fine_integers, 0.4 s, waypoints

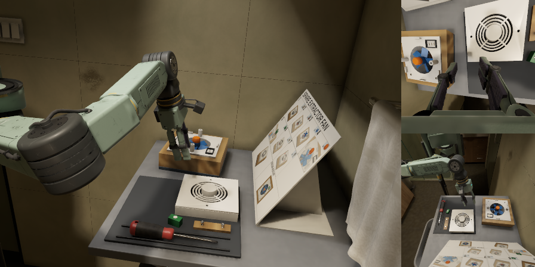R 666 42 135, 30 12 -94, -38 -89 -24, 46. Base. Camera 496 -749 522, 24 89 -39, 97 -23 7
66618,4207,13500,-28543,6311,-4053,4639,0,0,0

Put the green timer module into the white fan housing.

61938,-5794,13200,-28931,-4630,-7421,4639,-4,3,2
